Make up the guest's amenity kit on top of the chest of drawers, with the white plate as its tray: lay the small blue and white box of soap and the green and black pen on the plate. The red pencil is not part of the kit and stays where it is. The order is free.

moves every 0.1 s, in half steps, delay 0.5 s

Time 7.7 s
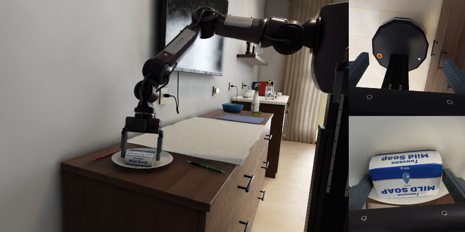C509 R475565437496596473599500486104e526446489 L611509391500600500411500545110e675409362

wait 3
R504482504
R506462506500498500500
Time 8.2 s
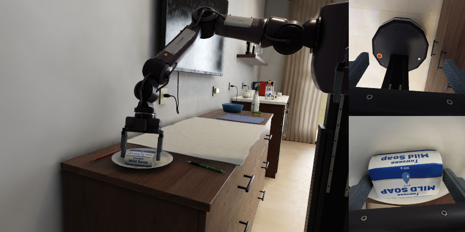C509 R475565437496596473599500486104e526446489 L611509391500600500411500545110e675409362

R516438508502494500500
R530428513504488500460
R546446509506478500460
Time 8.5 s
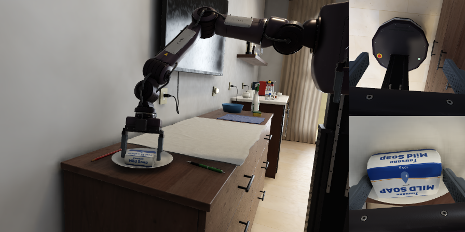C509 R475565437496596473599500486104e526446489 L611509391500600500411500545110e675409362

R560478504508468500460
R562496500508466500500e507472478
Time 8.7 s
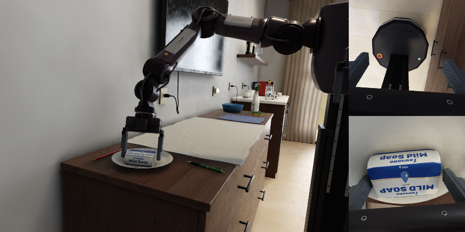C509 R475562437496596473599500486104e527442489 L611509391500600500411500545110e675409362

R562502498510466500460
R564504498510466502460
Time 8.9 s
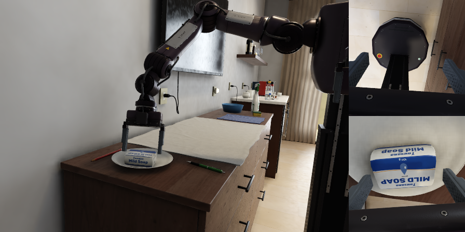C509 R477555438497596474599500489104e529434489 L611509391501600500411500545110e675409362

R564504498508466502460
R564502500508466502460
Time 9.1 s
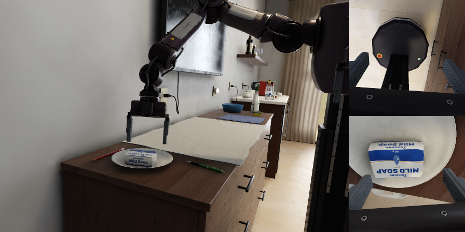C509 R482550439499597476600500499104e531429488 L611509391500600500411500545110e675409362

R562502498508466502500
R562504498510466504500e501486470
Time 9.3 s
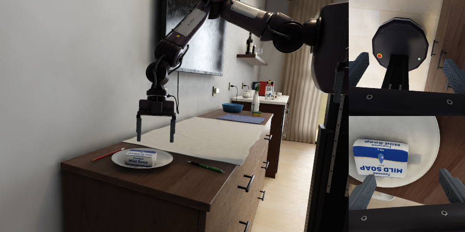C509 R487550439502598478600500509086e532428486 L611509391500600500411500545110e675409362

R562504500510466504500e503484468
R562502498508466504500e503486472
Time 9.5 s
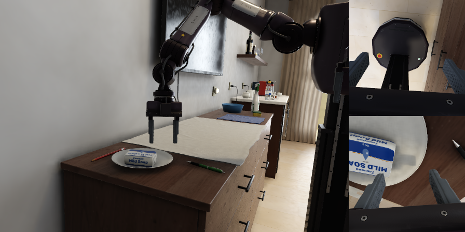C509 R496551438504599484597501525064e533424483 L611509391501600500411501545110e675409362

R562502498506466506500e503488474
R560504500506466506500
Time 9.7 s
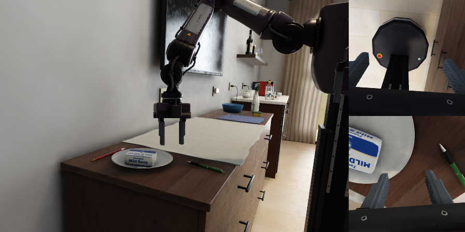C509 R503552438505599487593500538039e533422481 L611509391500600500411500545110e675409362

R556504500506468506500
R544502497504476504500
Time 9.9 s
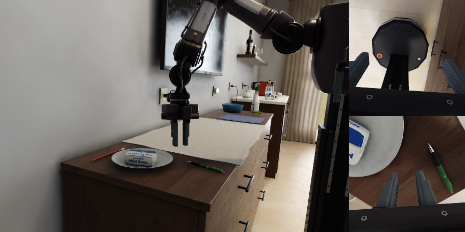C509 R508552438505599490588500547024e533421479 L611509391500600500411500545110e675409362

R530500499504484502500
R516498500502492502500
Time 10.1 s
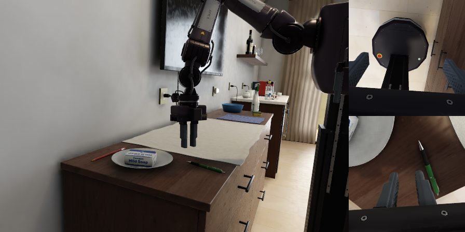C509 R516553437504600495579500561024e534418475 L611509391500600500411500545110e675409362

hold
hold
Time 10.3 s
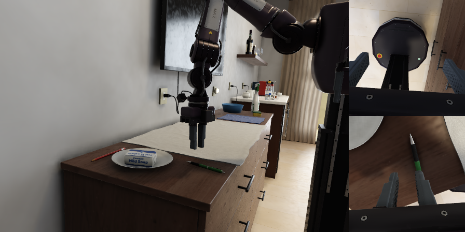C509 R522554437502600498571500571024e534417473 L611509391500600500411500545110e675409362

hold
hold
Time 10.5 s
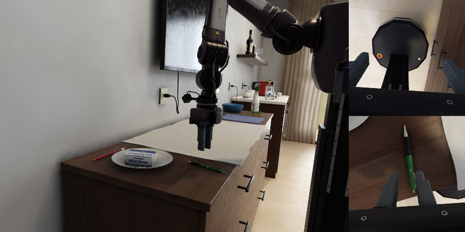C509 R526554436501600499565500576024e534417471 L611509391500600500411500545110e675409362

R502500500
hold
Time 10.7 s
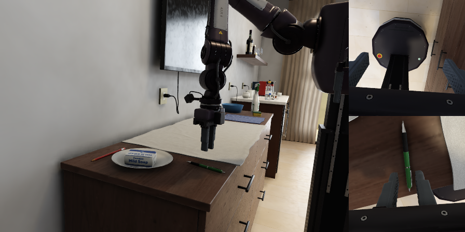C509 R527554436500600500563500578024e534417471 L611509391500600500411500545110e675409362

hold
hold
R500512502
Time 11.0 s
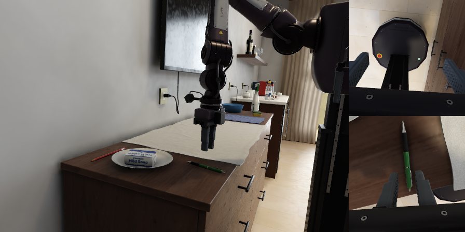C509 R527554436500600500563500578024e534417471 L611509391500600500411500545110e675409362

R498526502500498500500
R498542504
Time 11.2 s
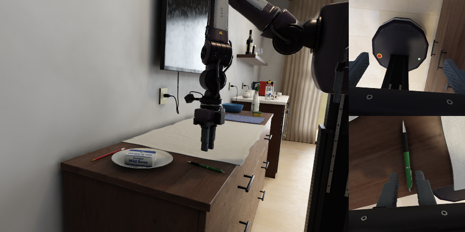C509 R527554436500600500563500578024e534417471 L611509391500600500411500545110e675409362

R498554502e470550485
R500548502e476544485
R502532502
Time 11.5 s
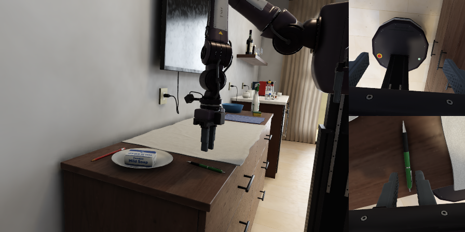C509 R527554436500600500563500578024e534417471 L611509391500600500411500545110e675409362

R502520502
R502512502
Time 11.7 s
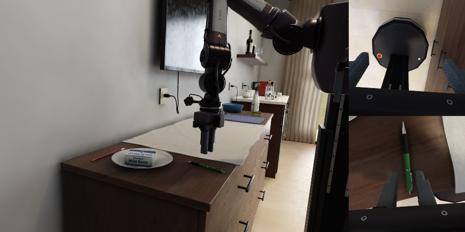C509 R527557436500600500563500578024e532420470 L611509391500600500411500545110e675409362

R502506502
R502500500
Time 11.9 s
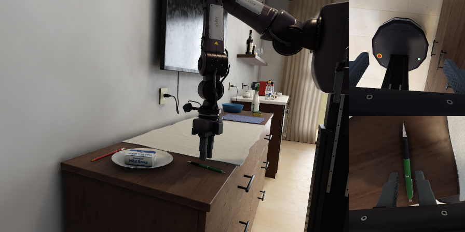C509 R526565437500600500562500578024e528428468 L611509391500600500411500545110e675409362

hold
R502498500500500500476
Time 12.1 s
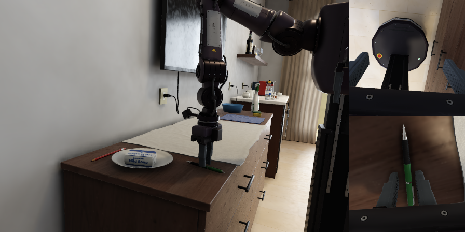C509 R526568437500600500562500578024e527429468 L611509391500600500411500545110e675409362

hold
hold
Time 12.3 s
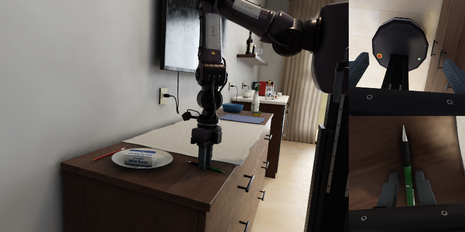C509 R526570437500600500562500578024e526431468 L611509391500600500411500545110e675409362

hold
hold
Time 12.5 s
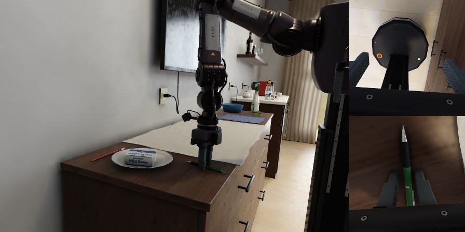C509 R526570437500600500562500578024e526431468 L611509391500600500411500545110e675409362

hold
hold
hold
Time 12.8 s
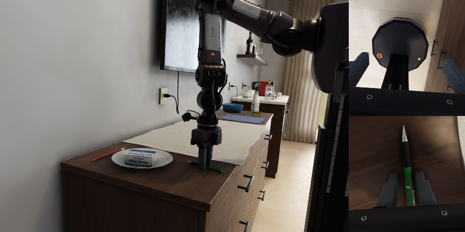C509 R526570437500600500562500578024e526431468 L611509391500600500411500545110e675409362

R502480502
R500460502
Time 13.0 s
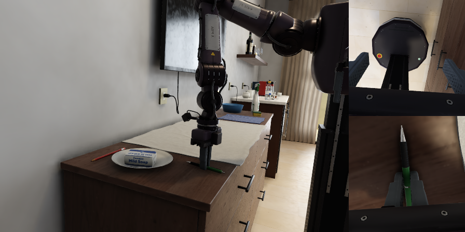C509 R526570437500600500562500578009e526431468 L611509391500600500411500545110e675409362

R494434504500496500500e530442505
R482418509500492500500e542428507
R451436519500484500500e534448509
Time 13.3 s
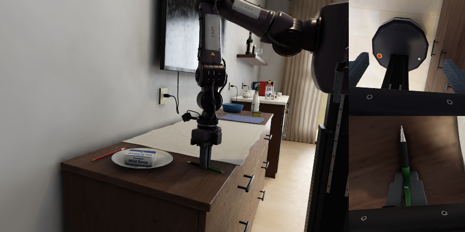C509 R526570437500600500562500578009e526431468 L611509391500600500411500545110e675409362

R421468528500476500500e516478500
R403490533500470500500
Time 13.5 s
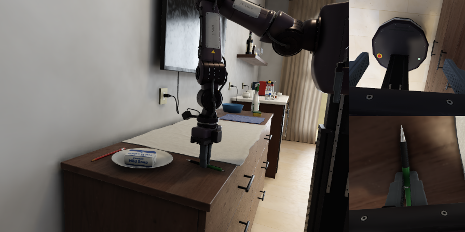C509 R526566437500600500562500578009e528427469 L611509391500600500411500545110e675409362

R399498535500468500500
R401502535500470500500
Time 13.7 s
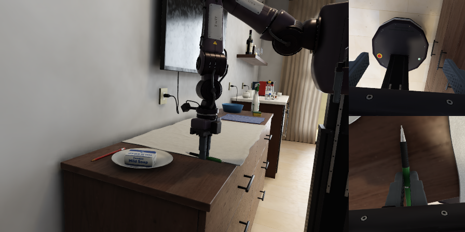C509 R524557437500600500560500580009e533419470 L611509391500600500411500545110e675409362

R403502533500470502500e480528483
R407508531500470502500e477534479
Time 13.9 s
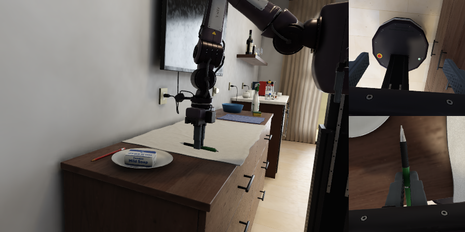C509 R516553440500600500553500585009e535416471 L611509391500600500411500545110e675409362

R413512530500472502500
R435512522500480502500
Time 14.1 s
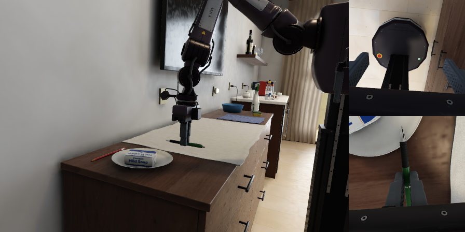C509 R507553443500600500544500590009e535416470 L611509391500600500411500545110e675409362

R460510515500488502500
R482504507500494502500
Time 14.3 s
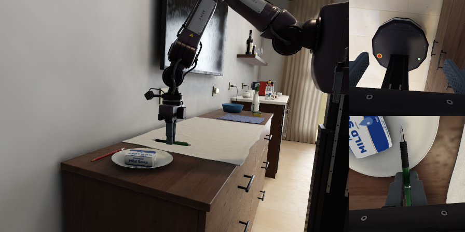C509 R493554448501600500531500595009e532420469 L611509391500600500411500545110e675409362

hold
hold
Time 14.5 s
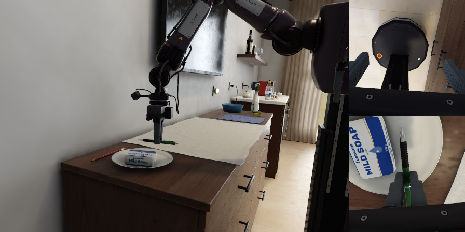C509 R483555451501600500520500598009e530424467 L611509391500600500411500545110e675409362

hold
R504514502
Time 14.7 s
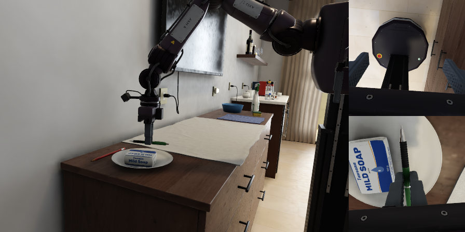C509 R477557453500600500515500599009e528427467 L611509391500600500411500545110e675409362

R502530502
R502538502
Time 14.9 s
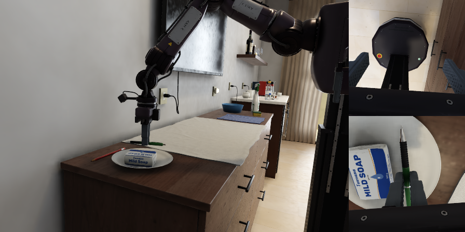C509 R477557454500600500514500599009e528428467 L611509391500600500411500545110e675409362

R502536502
R504526502
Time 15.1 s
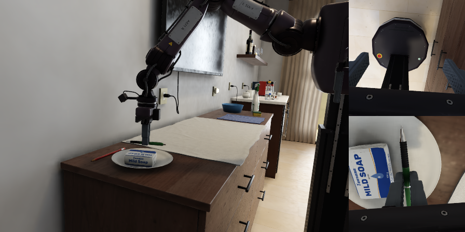C509 R477557453500600500514500599009e528428467 L611509391500600500411500545110e675409362

R504514502500500500510
R504504500500500500508
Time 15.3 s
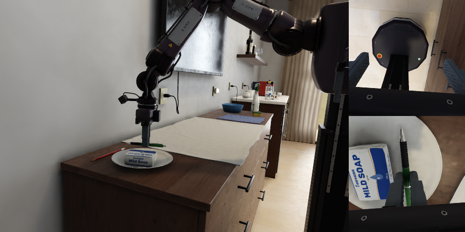C509 R477560454500600500514500599009e527430467 L611509391500600500411500545110e675409362

hold
hold
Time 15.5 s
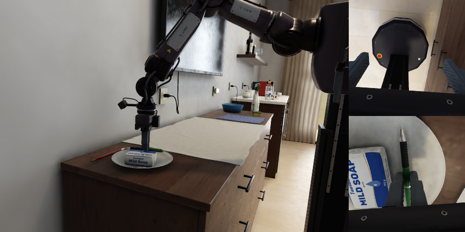C509 R477565454500600500514500599009e525434466 L611509391500600500411500545110e675409362

R502498502
hold
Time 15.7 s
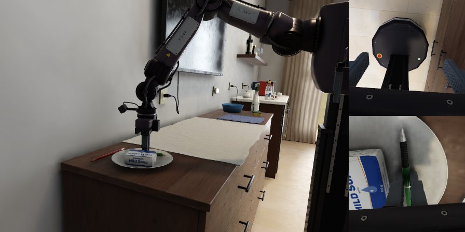C509 R477567454500600500514500599009e525435466 L611509391500600500411500545110e675409362

hold
hold
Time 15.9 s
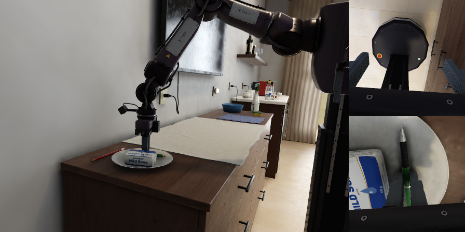C509 R477567454500600500514500599018e525436466 L611509391500600500411500545110e675409362

R504482500
R504464500
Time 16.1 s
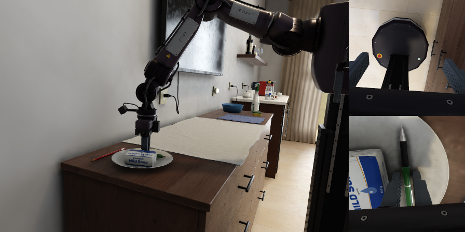C509 R477567454500600500514500599017e525436466 L611509391500600500411500545110e675409362

R508438502e518454497
R518420503500500500540
R544420503500500500540
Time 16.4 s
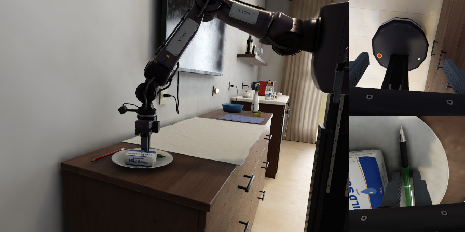C509 R477567454500600500514500599017e525436466 L611509391500600500411500545110e675409362

R568432510500500500540
R580444512500500500540
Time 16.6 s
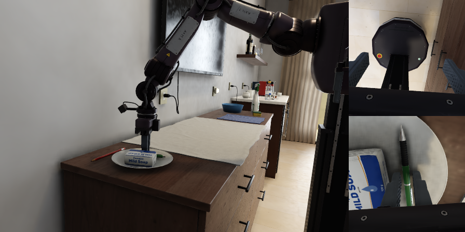C509 R477564454500600500514500599017e526433467 L611509391500600500411500545110e675409362

R580454510500500500540e543454541
R562466508500500498540e530476553
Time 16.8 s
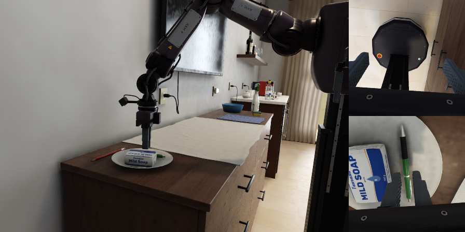C509 R478555454500600500514500599017e529425467 L611509391501600500411500545110e675409362

R540478505500500498529e517490541
R520490503e505498518
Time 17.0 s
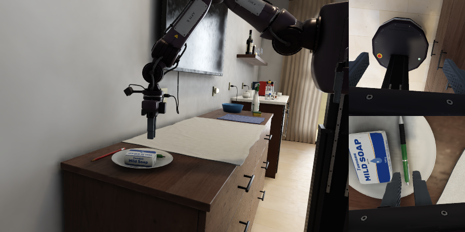C509 R486548454500600500514500599017e534417469 L611509391500600500411500545110e675409362

Re498504504
hold
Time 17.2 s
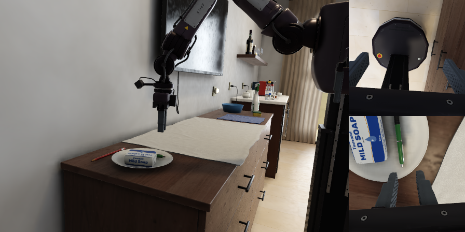C509 R492543455499600500514500599034e537413470 L611509391500600500411500545110e675409362

hold
hold
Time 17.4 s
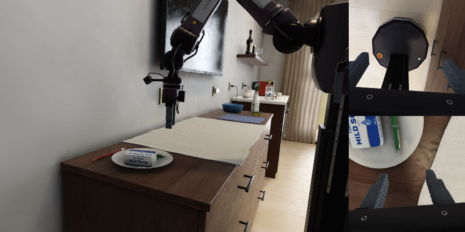C509 R499540456500600499514501599057e542409478 L611509391500600500411500545110e675409362

hold
hold
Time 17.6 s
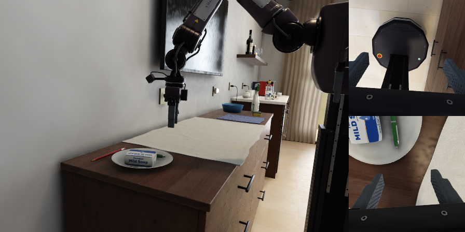C509 R499540456500600500514500599070e543409479 L611509391500600500411500545110e675409362

hold
hold
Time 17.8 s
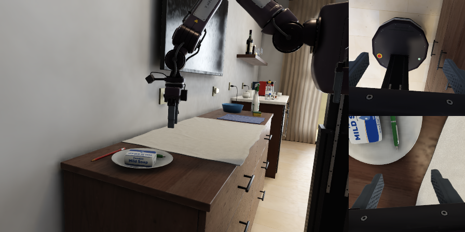C509 R499540456500600500514500599070e543409479 L611509391501600500411500545110e675409362

hold
hold
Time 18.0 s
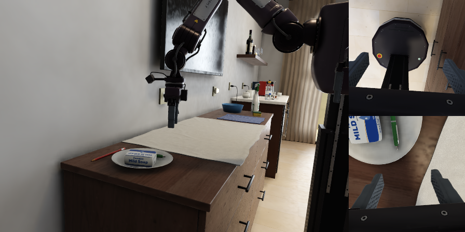C509 R499540456500600500514500599070e543409479 L611509391500600500411500545110e675409362

hold
hold
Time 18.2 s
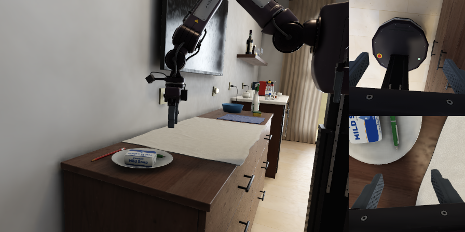C509 R499540456500600500514500599070e543409479 L611509391500600500411500545110e675409362

hold
hold
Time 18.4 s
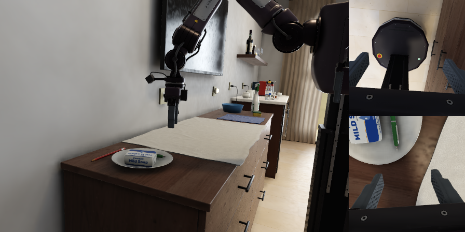C509 R499540456500600500514500599070e543409479 L611509391500600500411500545110e675409362

hold
hold
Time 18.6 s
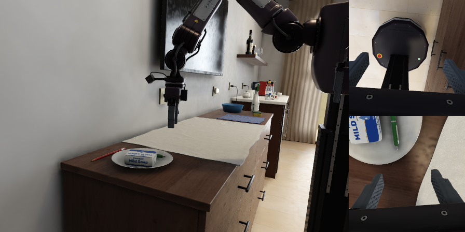C509 R499540456500600500514500599070e543409479 L611509391500600500411500545110e675409362

hold
hold
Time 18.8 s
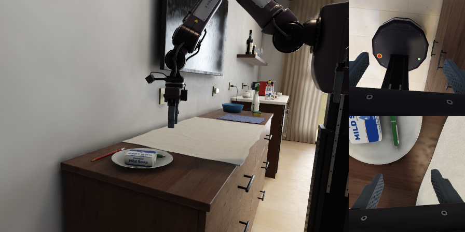C509 R499540456500600500514500599070e543409479 L611509391500600500411500545110e675409362

done
